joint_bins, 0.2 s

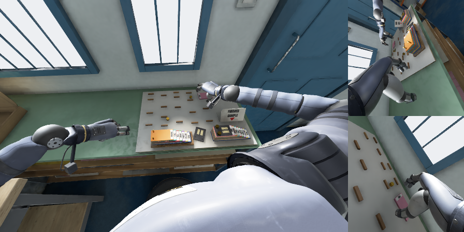R joints 11 80 -34 115 19 -30 49, 522 -394 86, 36 -13 -93, 91 26 31, 72, tips 15 3 125, 24 90 126, 7 90 125, -10 40 66, -21 39 59. L joints 60 61 -77 124 81 -40 -46, 437 119 109, 38 -11 -92, 10 99 -8, 72, tips 15 -3 124, 24 -90 125, 6 -90 126, -10 -40 66, -21 -39 60. Torso joints 697. Base. Head -23 55. Camera 116 -28 597, 53 -22 -82, -39 -92 0

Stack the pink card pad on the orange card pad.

116 112 146 117 100 101 174 191 128 128 128 128 128 128 128 128 128 128 128 128 128 128 128 128 128 128 128 128 128 128 190 128 128 128 128 128 128 128 128 128 128 128 128 128 128 128 128 128 128 128 128 128
